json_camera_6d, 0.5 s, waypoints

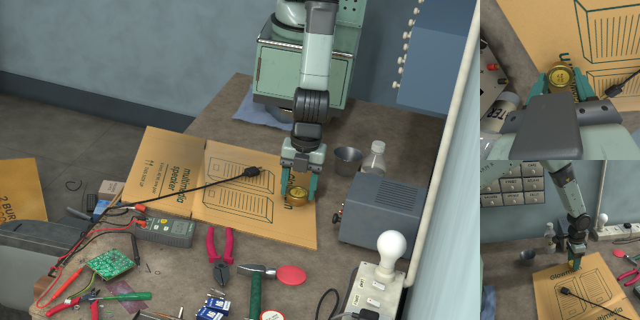R 133 70 1832, -8 84 53, -97 -18 14, 53. Camera 1006, 10 -86 -50
{"arm": {"position": [0.133, 0.070, 1.832], "rotation": [-0.212, 0.509, -0.834, -0.974, -0.183, 0.136], "gripper": 0.053}}

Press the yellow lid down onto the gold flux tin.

{"arm": {"position": [0.132, 0.082, 1.839], "rotation": [-0.209, 0.478, -0.853, -0.974, -0.182, 0.137], "gripper": 0.044}}
